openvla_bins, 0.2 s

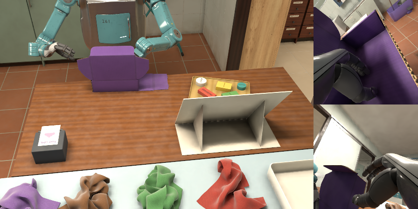R -413 -238 1612, 90 43 9, 23 -28 -93, 49, tips 15 15 124, 21 79 125, 4 79 125. L -164 -121 1740, 0 78 62, 93 -23 30, 38, tips 15 -22 123, 20 -71 125, 4 -79 125. Base. Camera 1866, 0 -77 -63

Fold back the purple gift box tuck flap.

128 142 122 155 135 130 132 128 128 128 128 128 128 128 128 128 128 128 128 128 128 128 129 128 128 128 128 128 128 128 128 128 128 128 128
